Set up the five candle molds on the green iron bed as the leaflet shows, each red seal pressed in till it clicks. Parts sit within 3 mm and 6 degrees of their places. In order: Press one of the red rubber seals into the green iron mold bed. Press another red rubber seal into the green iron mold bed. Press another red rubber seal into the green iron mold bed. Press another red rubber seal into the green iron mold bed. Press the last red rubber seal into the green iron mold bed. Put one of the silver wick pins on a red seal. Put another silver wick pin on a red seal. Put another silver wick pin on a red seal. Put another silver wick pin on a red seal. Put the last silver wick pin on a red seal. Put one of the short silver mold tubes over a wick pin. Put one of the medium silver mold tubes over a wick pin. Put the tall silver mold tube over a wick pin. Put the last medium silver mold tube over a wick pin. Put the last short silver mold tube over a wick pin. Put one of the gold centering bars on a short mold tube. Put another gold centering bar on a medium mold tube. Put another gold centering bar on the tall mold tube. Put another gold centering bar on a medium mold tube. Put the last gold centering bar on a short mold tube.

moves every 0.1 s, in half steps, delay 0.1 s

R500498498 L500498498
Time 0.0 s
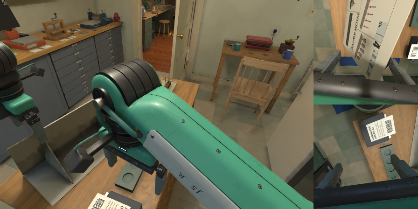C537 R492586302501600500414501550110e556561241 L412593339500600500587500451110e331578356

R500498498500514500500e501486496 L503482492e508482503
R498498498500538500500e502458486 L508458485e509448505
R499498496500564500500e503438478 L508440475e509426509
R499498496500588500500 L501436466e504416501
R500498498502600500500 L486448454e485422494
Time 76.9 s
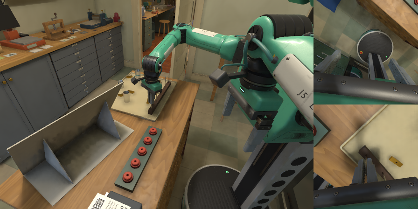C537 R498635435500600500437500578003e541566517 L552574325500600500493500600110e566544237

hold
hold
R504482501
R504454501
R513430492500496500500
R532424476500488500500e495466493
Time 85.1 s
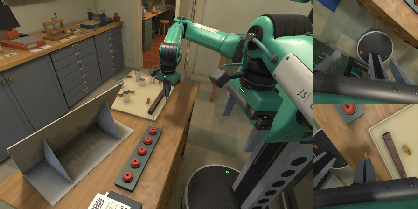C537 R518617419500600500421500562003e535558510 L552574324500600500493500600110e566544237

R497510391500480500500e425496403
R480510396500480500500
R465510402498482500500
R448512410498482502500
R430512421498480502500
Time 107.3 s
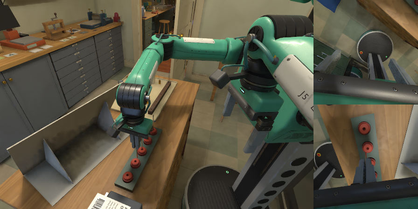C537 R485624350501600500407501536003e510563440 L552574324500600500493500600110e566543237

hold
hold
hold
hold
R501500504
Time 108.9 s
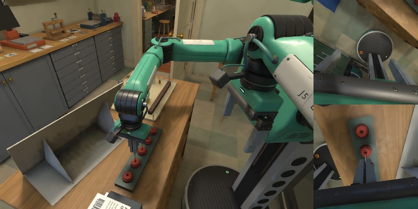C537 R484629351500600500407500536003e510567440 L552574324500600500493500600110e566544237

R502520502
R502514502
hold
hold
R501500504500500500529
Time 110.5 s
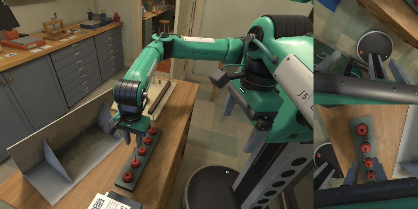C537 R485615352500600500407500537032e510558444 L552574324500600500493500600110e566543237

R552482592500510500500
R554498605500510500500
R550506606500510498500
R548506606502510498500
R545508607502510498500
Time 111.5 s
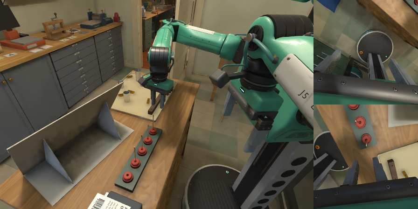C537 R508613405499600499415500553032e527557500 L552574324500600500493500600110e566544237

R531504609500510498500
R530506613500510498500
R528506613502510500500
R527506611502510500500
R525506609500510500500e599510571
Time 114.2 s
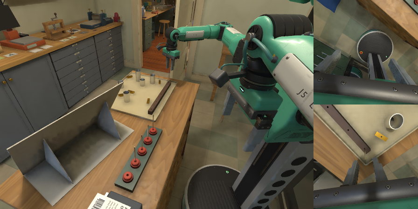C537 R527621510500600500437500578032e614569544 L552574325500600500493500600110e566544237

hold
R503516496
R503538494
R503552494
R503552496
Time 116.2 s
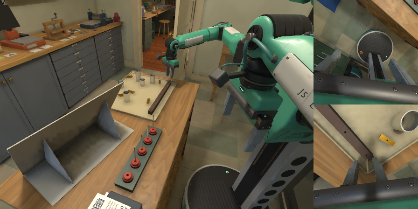C537 R528635509500600500437500578032e613568544 L552574325500600500493500600110e566544237

hold
hold
hold
R504478499
R502444498
R503420480500498500500
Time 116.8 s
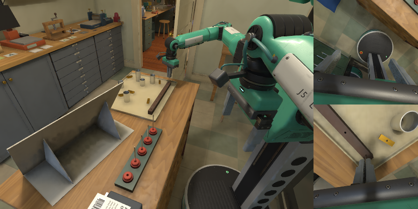C537 R528632510500600500437500578003e614568544 L552574325500600500493500600110e566544237

R503416452500496500500
R503432424500494500500
R500454401500492500500
R500474389500492498500
R500488385500490498500
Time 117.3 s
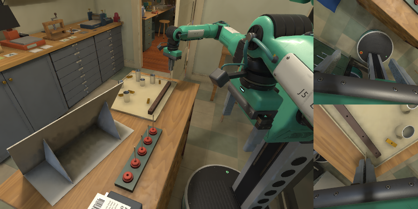C537 R528615492500600500434500575003e602567544 L552574325500600500493500600110e566544237

R500496387500490500500e407484487 Le498502500
R498500387498490500500
R496498384498492502500
R496502384498492500500
R492502384498490500500
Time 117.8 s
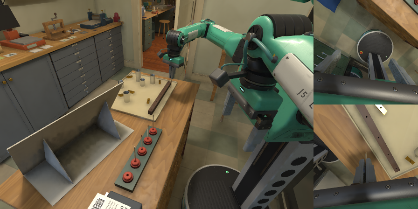C537 R526615462500600500428500569003e575563537 L552574325500600500493500600110e565544237

R490502385500490500500e377480440
R490502385500490500500
R488500385498490502500
R488500387498492502500
R483500389498492500500
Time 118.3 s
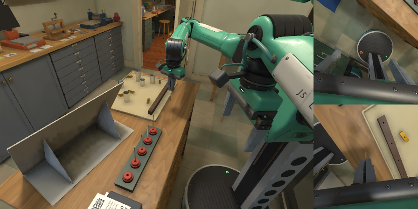C537 R523616431500600500422500562003e544559518 L552574325500600500493500600110e565544237

R481502388498490500500e409490402
R477502388498490500500
R475500389500490502500
R475502391500492502500
R471502391498490502500
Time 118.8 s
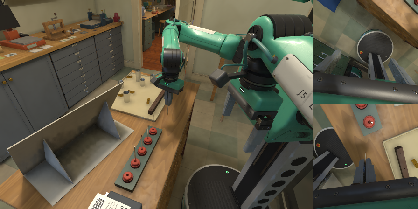C537 R517616404500600500417500556003e525558497 L552574324500600500493500600110e566544237

R466500394498490500500e454502397
R460500395498490500500e462498398
R458502397500492502500
R454502399500492502500
R449502402498490502500
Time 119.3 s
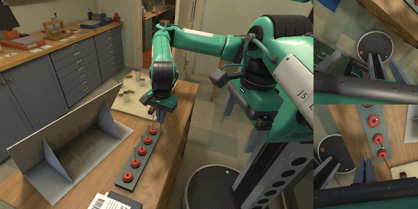C537 R506617373501600501412500548003e512558462 L552574324500600500493500600110e566544237

R443502405498490502500
R438502410498490502500
R433504414498492502500
R429510417498492502500
R431518430500492502500
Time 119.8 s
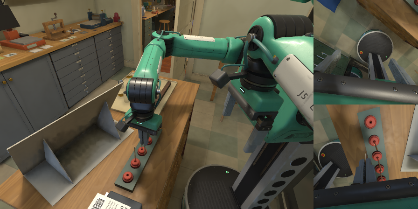C537 R490619347501600500409501541003e510561435 L552574324500600500493500600110e565544237

R439528445500492502500
R458524468
R479512491
hold
hold
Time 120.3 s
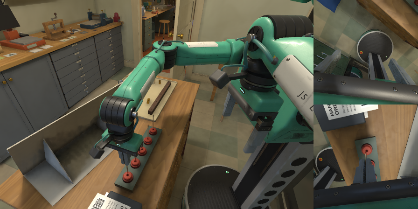C537 R479624336500600500407500537003e512564423 L552574324500600500493500600110e565544237

hold
hold
hold
R501500506
hold
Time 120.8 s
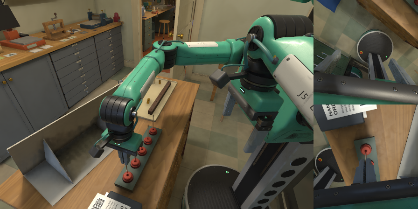C537 R479624336500600500407500536003e512564424 L552574324500600500493500600110e565544237

hold
hold
hold
R502506500
R502514500
R504516501
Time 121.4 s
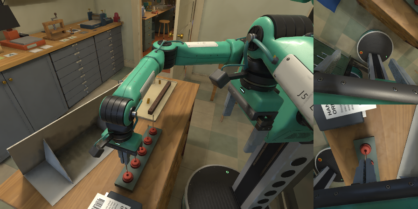C537 R479625337500600500407500537003e512565424 L552574324500600500493500600110e565544237

R502514502
R502514502
R502518502
R502520502
R502520502
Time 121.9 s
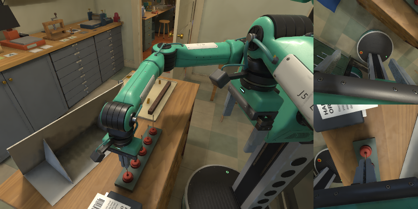C537 R479630336500600500407500537003e512568423 L552574324500600500493500600110e565544237

R502512502
hold
hold
R502500502500500502540
R502500502500500502540
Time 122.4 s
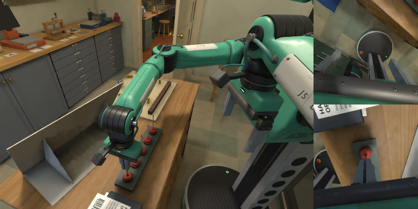C537 R479632336500600500407500537003e512569423 L552574324500600500493500600110e565544237

R504498503500500500540
R504496503500500500520
hold
hold
R502480502
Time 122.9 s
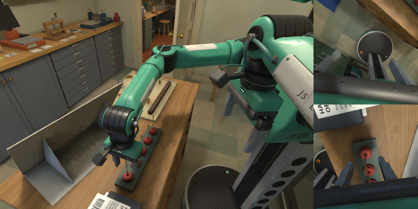C537 R479633336500600500407500536057e512569423 L552574324500600500493500600110e565544237

R502446502
R503414505
R509398509
R529414526
R556454550
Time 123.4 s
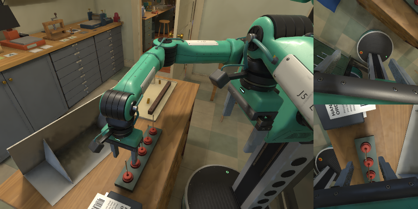C537 R479617337500600500407500536057e512561425 L552574324500600500493500600110e565544237

R575488571
R579506582
R577512586
R572514589
R567516594
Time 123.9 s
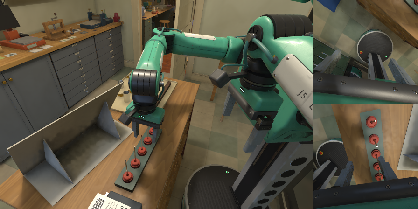C537 R496613354499600500407499537057e510557447 L552574324500600500493500600110e565544237

R559516597
R552516604
R543516607e526504605
R533516610
R523514612
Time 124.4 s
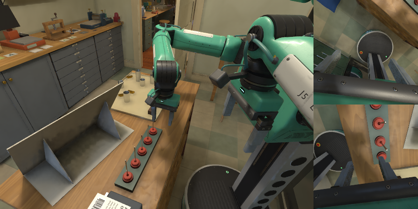C537 R511617380499600499407499536057e515558473 L552574324500600500493500600110e566544237

R510514613
R500514611
R492516612
R482514611e564510592
R473514607e563506580
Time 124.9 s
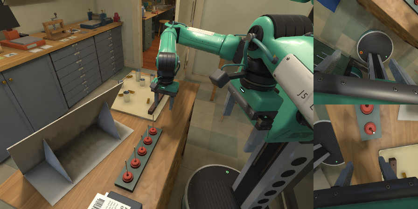C537 R512621412500600499407500537057e532562506 L552574324500600500493500600110e566544237

R465514604e564506574
R459514601
R452512600
R448512598
R444514593
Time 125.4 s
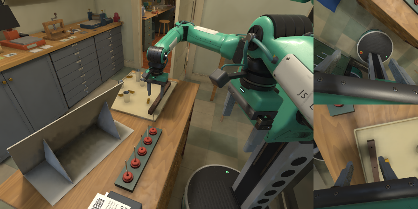C537 R501625440500600499407500536057e548564522 L552574325500600500493500600110e566544237

R441512591
R437512586e518498513
R433512586
R430512583
R428512581
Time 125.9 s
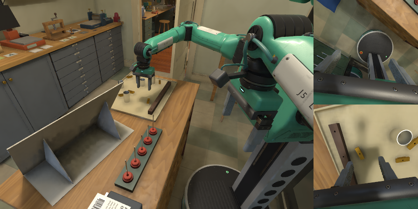C537 R484629464501600499407501536057e553565526 L552574325500600500493500600110e566544237

R426512578
R424512578
R423512576
R421512574
R420512569
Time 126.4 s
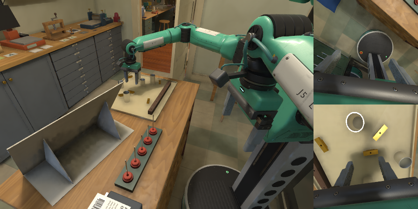C537 R463633486501600499407501536057e547568522 L552574325500600500493500600110e566544237

R424516564
R436520554
R459518535
R482508514
hold
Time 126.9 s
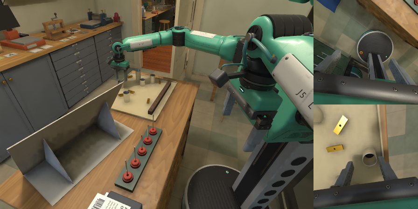C537 R447638500501600499407501537057e539571514 L552574325500600500493500600110e566544237

hold
hold
R500498498
R500502498
R500518500
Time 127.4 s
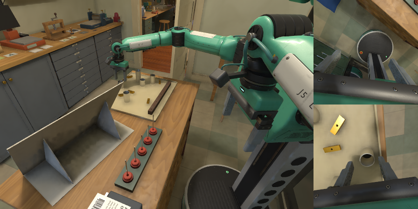C537 R447637500500600500407500536057e539571514 L552574325500600500493500600110e566544237

R498534502
R498538502
R500530500e490506488
R502514498e491502491
hold
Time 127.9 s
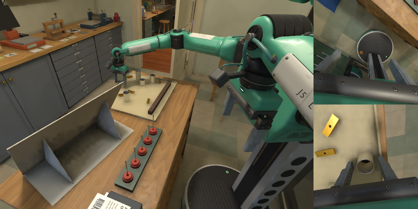C537 R446646500500600500407501536057e537573512 L552574325500600500493500600110e566544237

hold
hold
hold
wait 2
R505496497
hold
